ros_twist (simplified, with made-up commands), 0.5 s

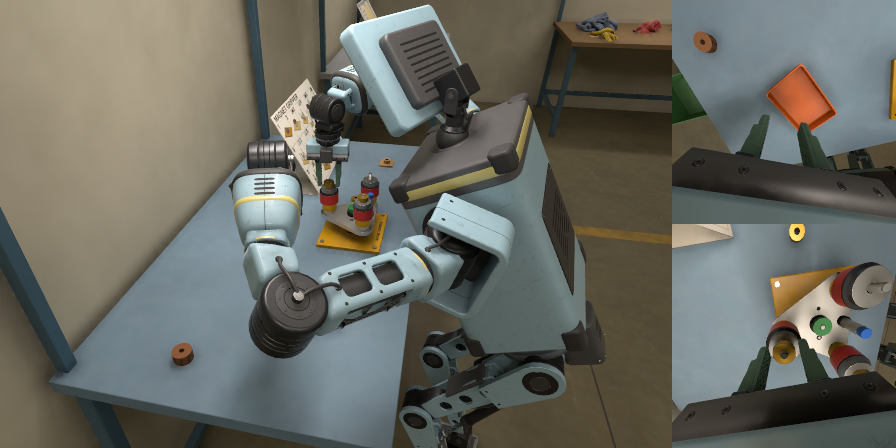R 463 -89 161, 0 1 -100, -96 -29 0, 40. L 401 300 205, 1 0 -100, -33 -94 -1, 40. Base. Camera -20 932 774, 34 -76 -56, -91 -41 -1

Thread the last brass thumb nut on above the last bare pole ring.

right_twist: {linear: {x: -0.004, y: -0.062, z: 0.041}, angular: {x: 0.00, y: 0.00, z: -0.01}}
right_gripper: {position: 0.048}
left_twist: {linear: {x: 0.000, y: 0.000, z: 0.000}, angular: {x: 0.00, y: 0.00, z: 0.00}}
left_gripper: {position: 0.040}
cmd_vel: {linear: {x: 0.000, y: 0.000}, angular: {z: 0.000}}
